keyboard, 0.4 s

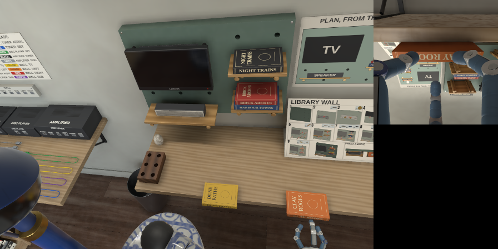R 300 1174 433, 18 0 98, -86 -49 16, 56, tips 0 -36 147, 31 18 147, -31 18 147. Base. Camera 1186, -13 73 67, 98 18 0

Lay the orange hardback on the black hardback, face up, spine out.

> d5 f7 w44
